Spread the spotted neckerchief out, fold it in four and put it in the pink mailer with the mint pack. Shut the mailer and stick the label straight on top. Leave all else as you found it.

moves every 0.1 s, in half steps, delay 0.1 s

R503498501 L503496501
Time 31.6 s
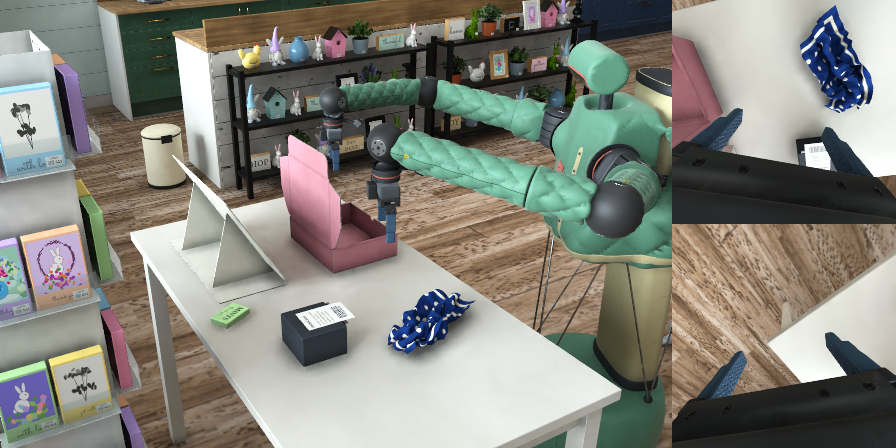C525 R493713826500600500509500400110e583675914 L524687640500600500509500400110e637651586

B500502501
B499508503
R502496499 B498515506
B497522508
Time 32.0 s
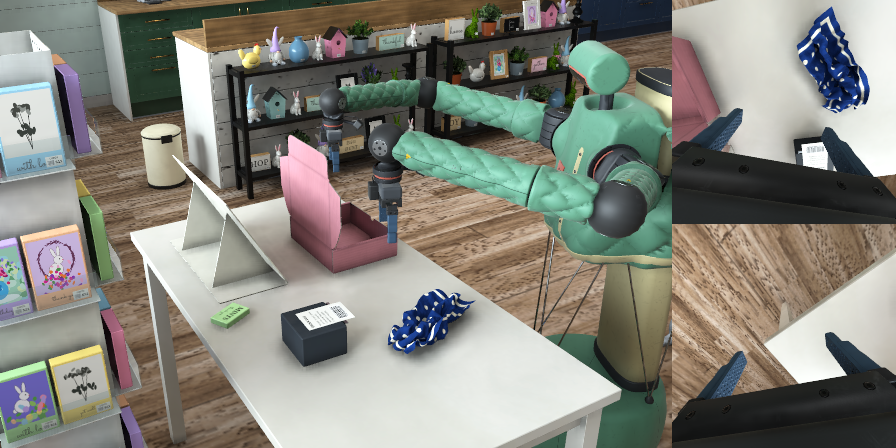C525 R493714823500600500510500400110e582675912 L525687637500600500510500401110e639651584

B495530511
B494537514
B493543517
L502498499 B492549520
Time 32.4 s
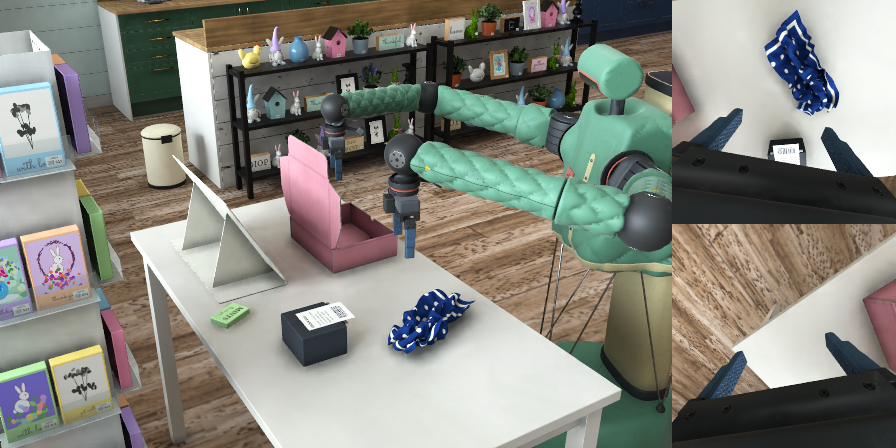C525 R495713800500600500514500401110e581675896 L534687616500600500514500401110e648651570

B492552521
B491558523
B491559524
B490563526
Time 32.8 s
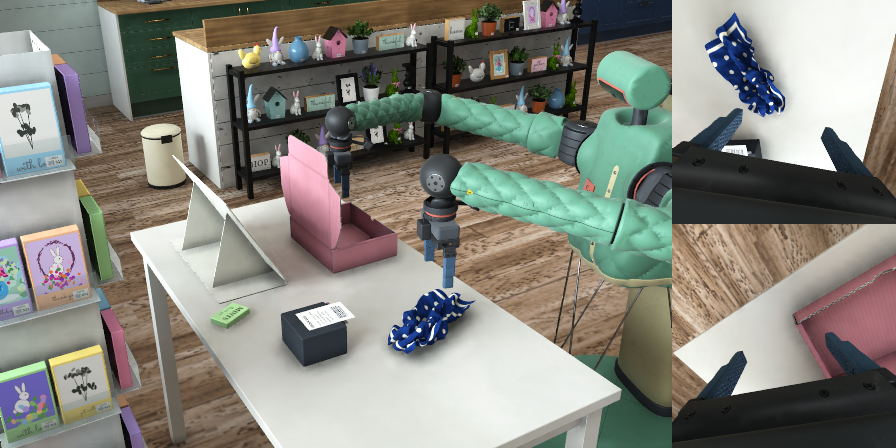C525 R499713763500600500520500402110e579675865 L550687582500600500520500402110e666651544

B490563525
B490563525
B489565526
B490561524
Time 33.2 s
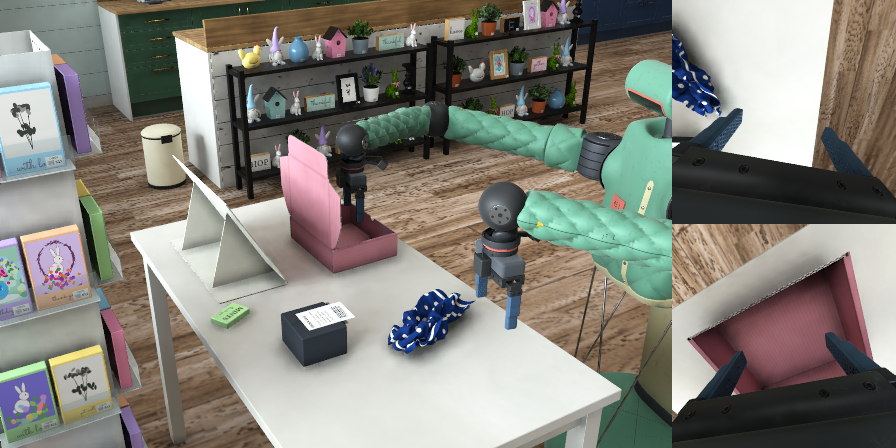C525 R508713719500600500528500404110e579675827 L572687542500600500528500404110e691651514

B491558523
B491556523
B492550520
B493547519
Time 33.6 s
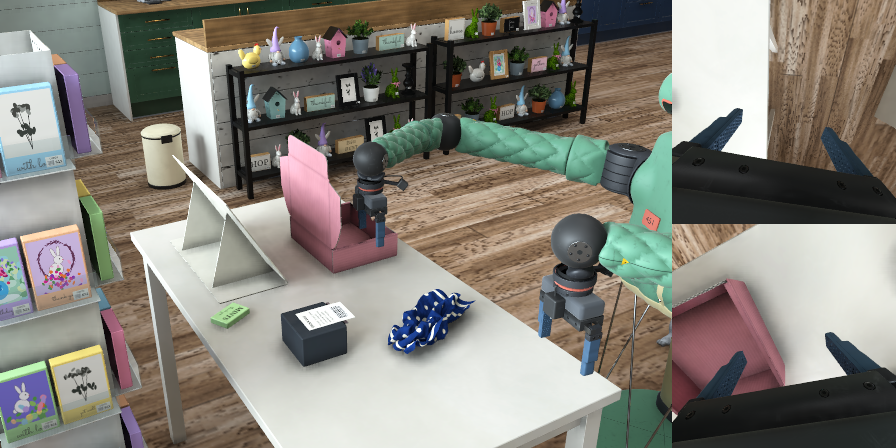C525 R517713685500600500533500406110e582675793 L592687512500600500534500406110e716651489

B494541516
B494535514
B496528511
B497520508
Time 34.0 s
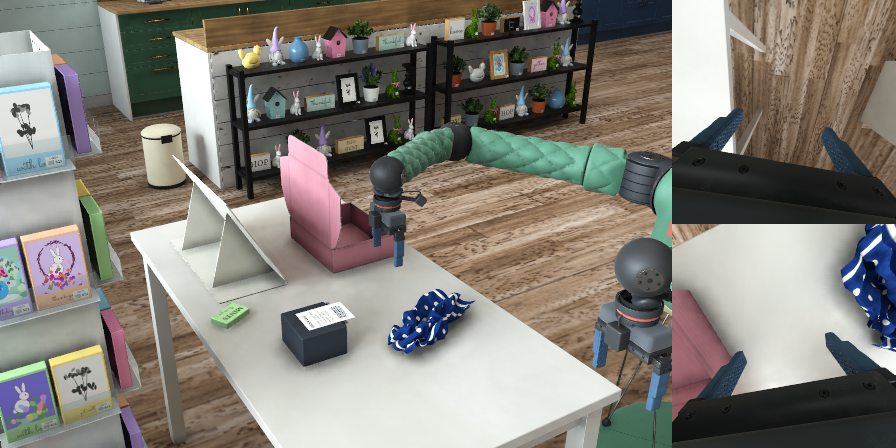C525 R526713658500600500538500408110e585675769 L610687489500600500538500408110e734651472

B498512505
B499505502
hold
hold
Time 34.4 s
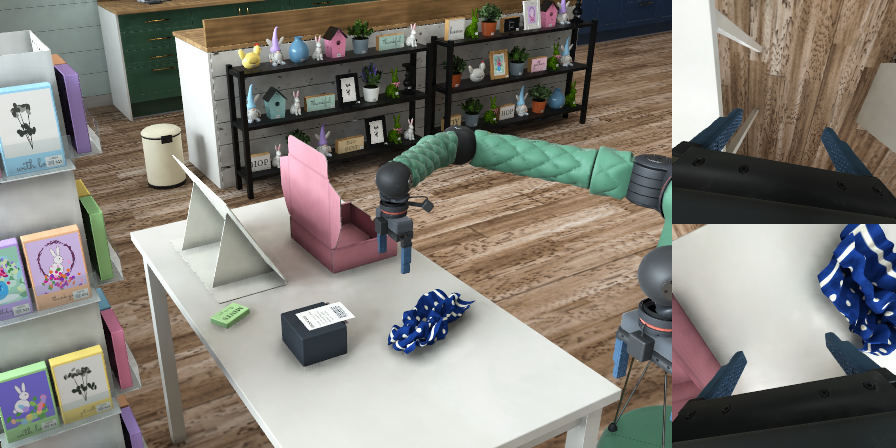C525 R529713649500600500540500408110e587675761 L616687482500600500540500408110e740651466

hold
hold
R479490480494498519460 L466494492490510514460
R450480457483496539460 L423486483480524530460
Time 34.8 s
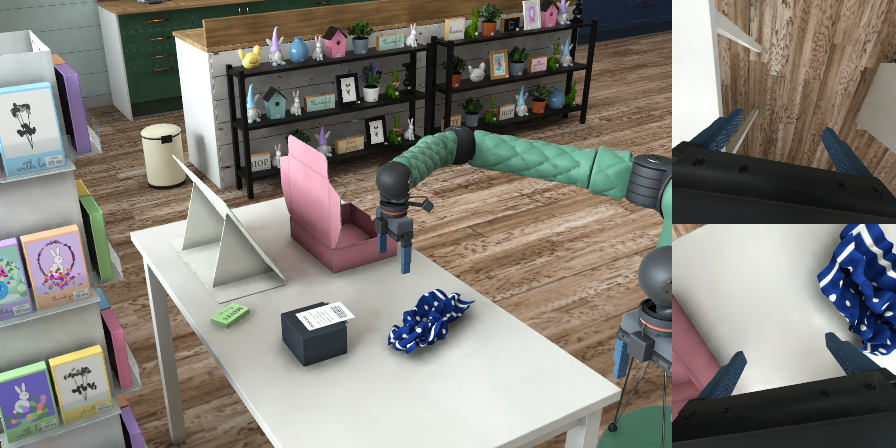C525 R528713648498600500540500408110e586675761 L615687481499600499539500408110e741651466

R432460432476490556460 L385474476467538542460e451496510
R421438412470484571460 L356460471456548552460e447492513
R429414403470478575460 L347440476448554553472e442492515
R445400402469474573464 L354428484443556550500e442494515
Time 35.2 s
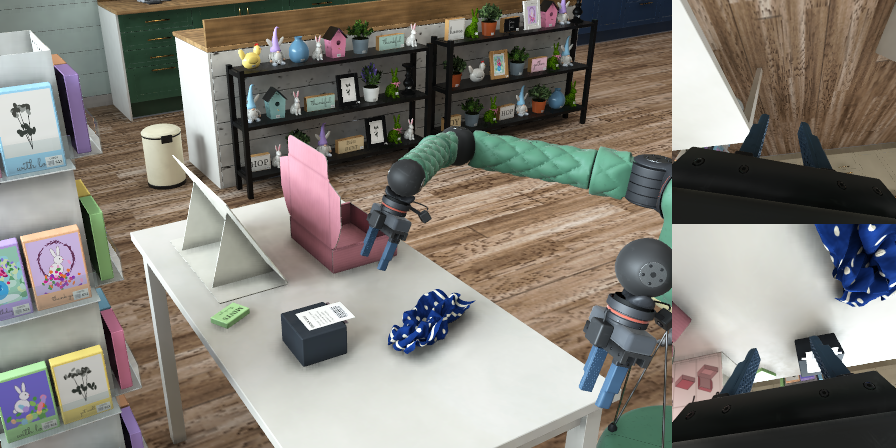C525 R515705635463591483546502411070e586675759 L593683476470594482517486402041e734650468

R469384399472466574500 L365418498439556545500e444494516
R491370394472460576500e491508480 L373410510436556542500e442498517
R517370396475458571500e491510480 L388406524435552538500e447496517
R542368396477452573500e491514478 L394402537428552538500e449492519
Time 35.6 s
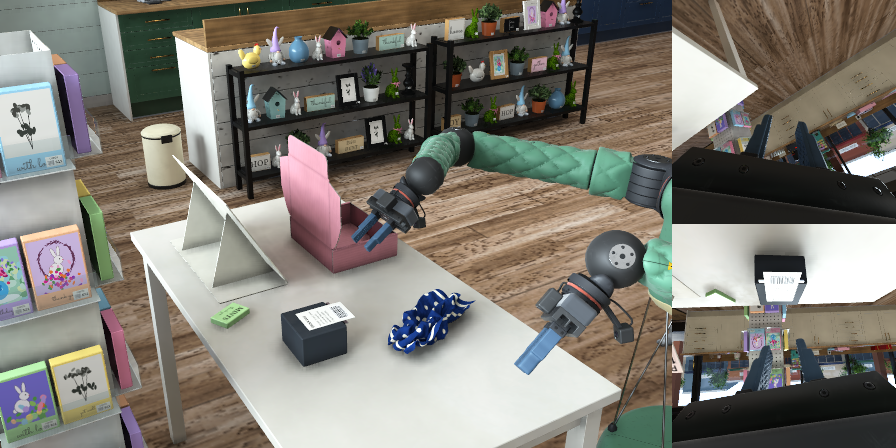C525 R508679610429549450564516425034e585674756 L560664475429562467486441420034e724648470

R567376402483450571500e491516478 L407404549428550536500
R592384407486448568500e490516476 L417406563428548532500
R615400414490444566500e491514478 L431412571428544530500
R640412421495440569500 L439416583426544530500
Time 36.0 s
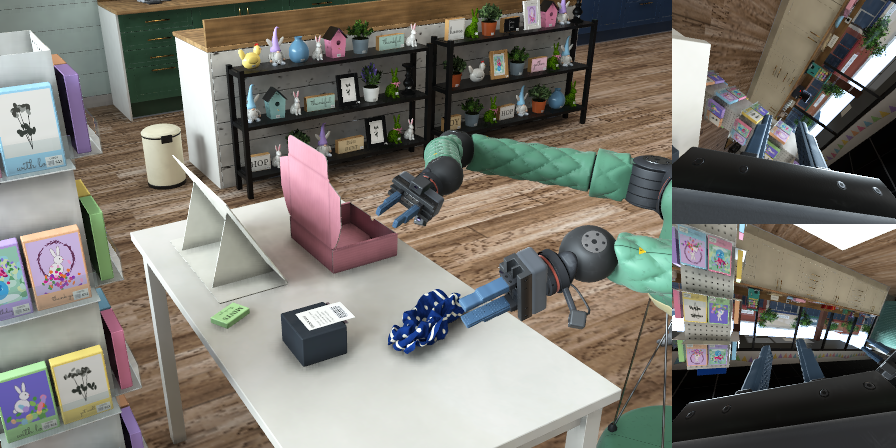C525 R524653588440507421573544448034e584676753 L539645485407525474483406469034e716646474

R655436433501440567500 L452428591425542529500
R667456439505438566500 L459434602421540530500
R666482454510438564500 L468446607421538530500
R665506470514440563500 L475458611423538529500
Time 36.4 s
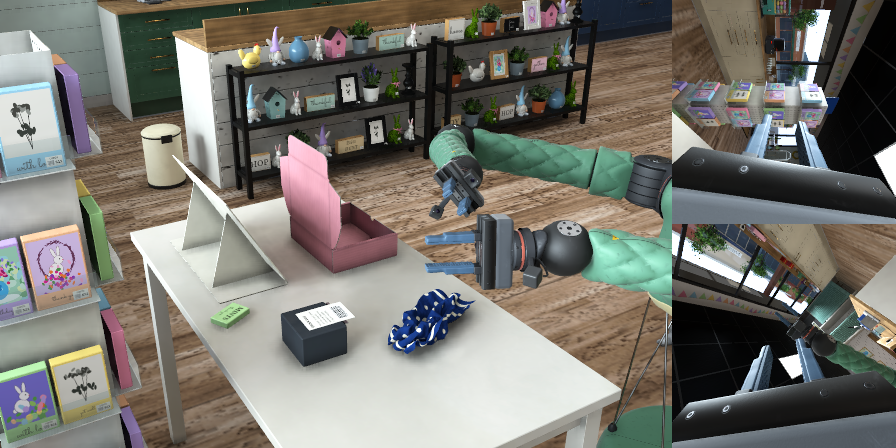C525 R557642574482488402559578480034e583671752 L528631505400497498503404528034e708646477

R657526485519444559500 L486470612423536529500
R650546495523446558500 L491482614423534529500
R634562511527446558500 L497496614423534529500
R621580522532448561500 L504508615423536529500
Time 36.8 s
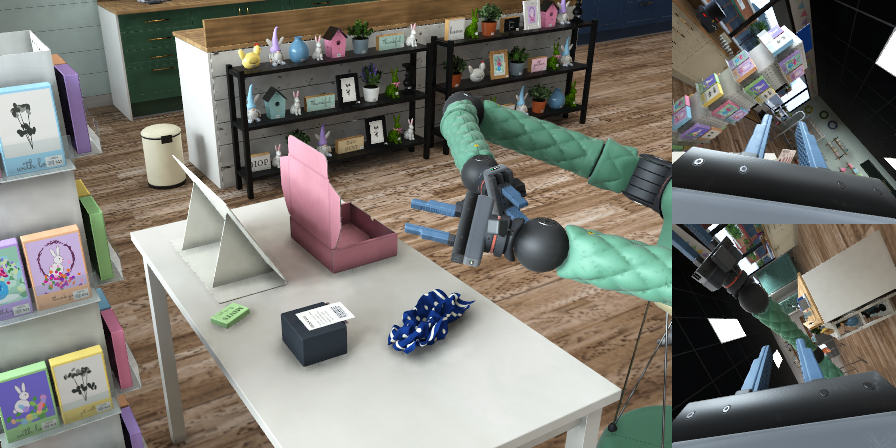C525 R590649571525504403521597509034e588647751 L525626530406485530533438571034e699652479

R604594536537452564500 L507522613424536531500
R582600545541456560500 L513532605426536532500
R558604557546460563500 L518550606421538534500
R534604565546464565500 L523560596421540534500e448530527
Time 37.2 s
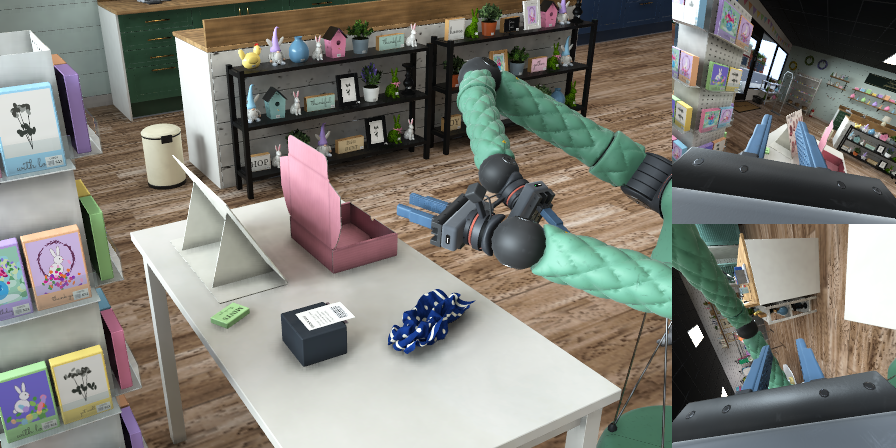C525 R610670579545545423469589534034e598622746 L526632554421493561562495578034e689660483

R509598573549468566500 L524570587422540532500e451516531
R486590580551472567500e562402438 L526574574428540530500e454510532
R466572583551478567500e543436450 L526586561429542527500e454510532
R447554582551484567500e528454457 L524596549427546528500e454502534
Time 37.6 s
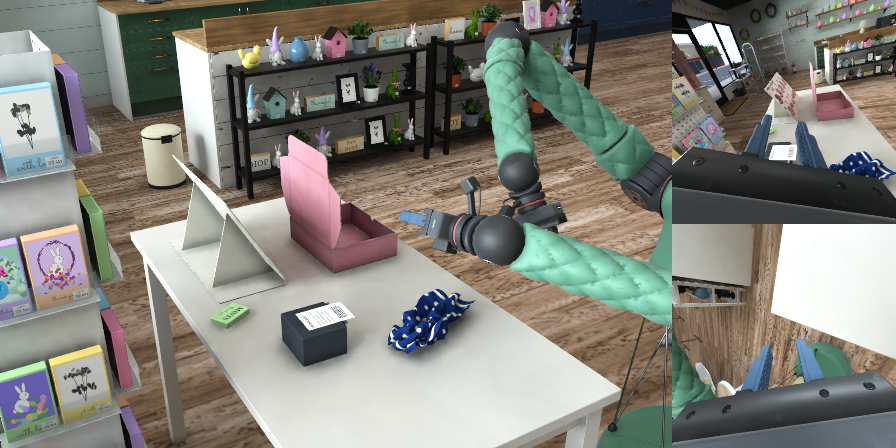C525 R610691595526585455425547546034e613597737 L531649571442518580575549544034e681662487

R431532585552492569500e526464462 L524604536425548527500
R422510584550498570500e519476467 L526600521428548523500
R422484582549502572500e508486474 L528600508427552522500
R424462577544506570500e494500481 L527598493430552517500
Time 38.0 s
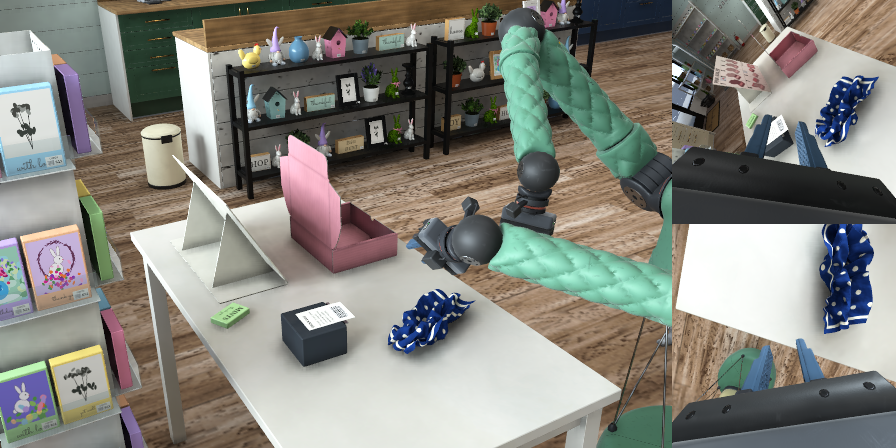C525 R596698611485598486413493549034e621588732 L535669578462550578570570489034e674660493

R441452563534510558500e484510488 L520578485442542510500
R457454548524510549500e478518490 L514554485458532505500
R479472526513506527500e482516489 L508524491478516503500
R494488508e486510488 L506506498
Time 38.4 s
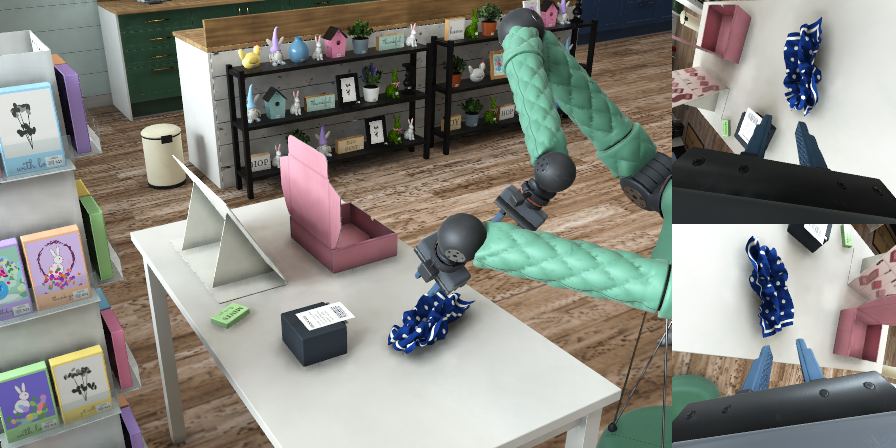C525 R583689625444582512430445545034e620588732 L539687575479577560552561440034e670655498

Re487508487
R504498499501500502500
hold
hold
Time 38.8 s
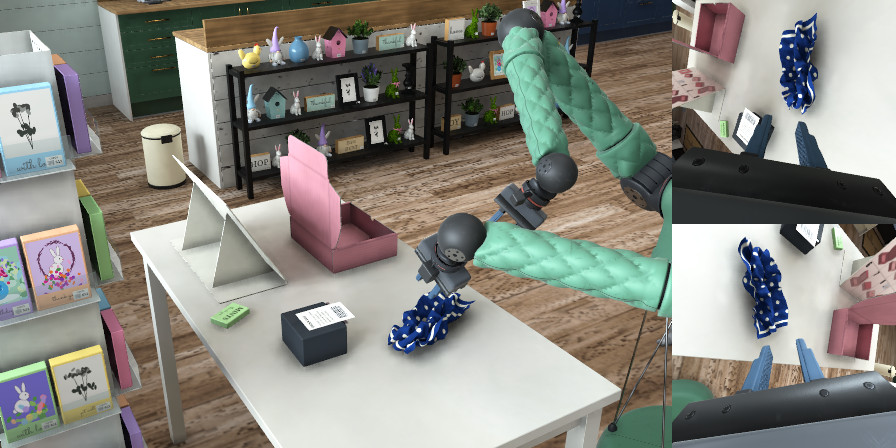C525 R582688626441579514433441545034e620588732 L540688575480579558550559437034e669655499

R503496501
hold
R504496501
R504494501 L504494501
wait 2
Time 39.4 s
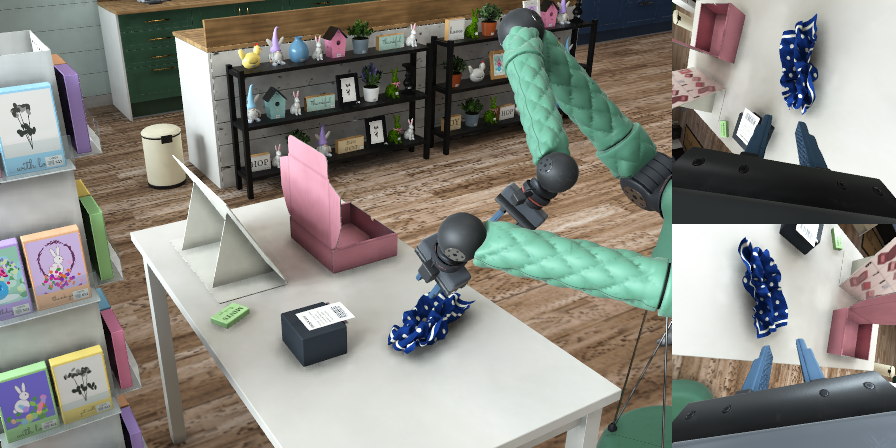C525 R582687626441579514433441545034e620588732 L540688575480579558551559437034e669655499

hold
R502500499 L502498499
R504508499e488518489 L502506499e486522509
R503520501e489532491 L503520501e486536509
R503534501e489544491 L503534501e486548509
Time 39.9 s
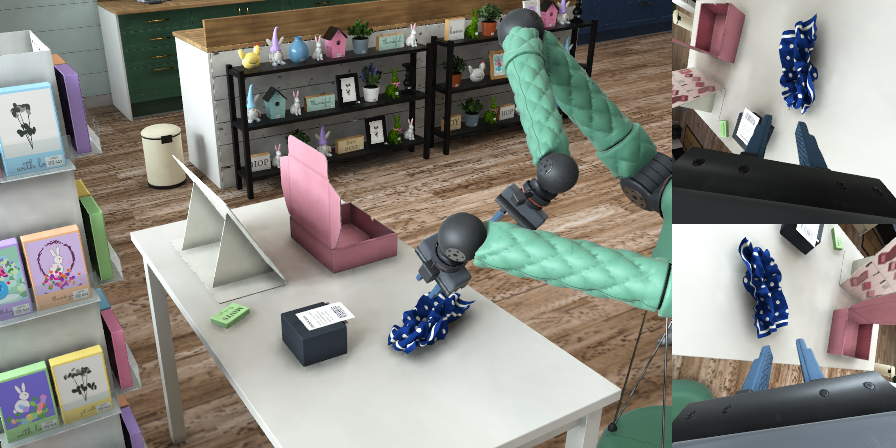C525 R582688626441579514433441545034e620589731 L540689574480579558551559437034e670655499

R503544501e488550489 L503542501e488554508
R503550501e486554488 L503550501e487560506
R500542500e486550490 L503544501e488554508
R502538499e488548489 L503538501e488550508
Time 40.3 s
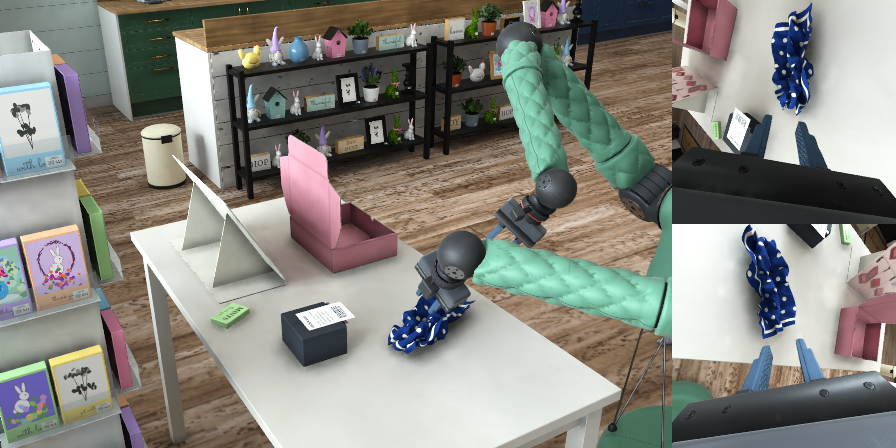C525 R582698626441579514433441545034e619598731 L540699575480579558551559437034e669665498

R504536501e491548490 L503534501e488550508
R503536501e491548492 L502536499e488550508
R501538502e489550491 L502538499e488552508
R501536502e489548491 L503536501e488550508
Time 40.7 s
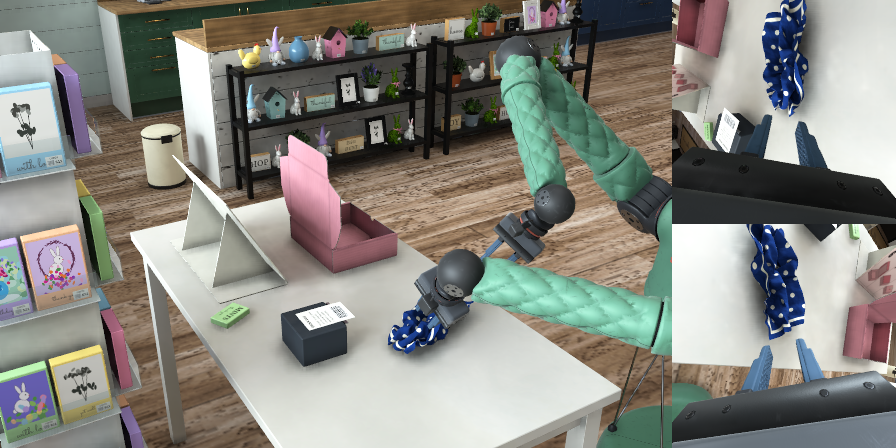C525 R582707626441579514433441545034e619607731 L540707575480579558551559437034e669674498

R502534499e491546490 L503534501e488548508
R502536499e491546490 L503536501e488550508
R503534501e491546492 L503534501e488550508
R503526501e494544496 L503526501e489544510
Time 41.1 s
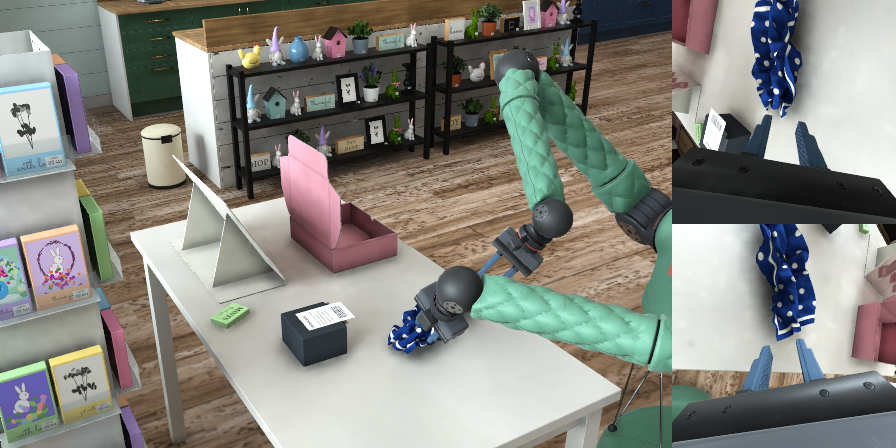C525 R582716626441579514433441545034e619616731 L540716575480579558551559437034e669683498

R503512501e496532495 L503512501e489530510
hold
hold
hold
